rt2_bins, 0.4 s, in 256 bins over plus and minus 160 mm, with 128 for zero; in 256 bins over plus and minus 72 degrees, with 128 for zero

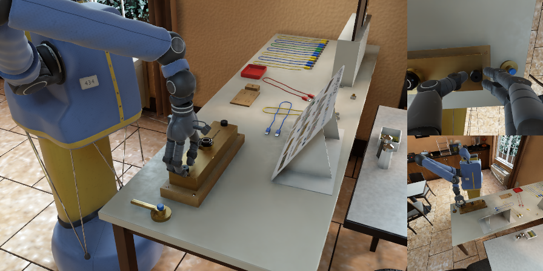R 677 -92 109, 0 0 -100, 17 -99 0, 31, tips 0 -27 176, 15 27 178, -15 26 178. Base. Camera 1390 -781 816, -58 63 -52, 74 67 -1

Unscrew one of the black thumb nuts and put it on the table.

0 129 127 128 127 127 53 203 128 128 128 128 128 128 128 128 128 128 128 128
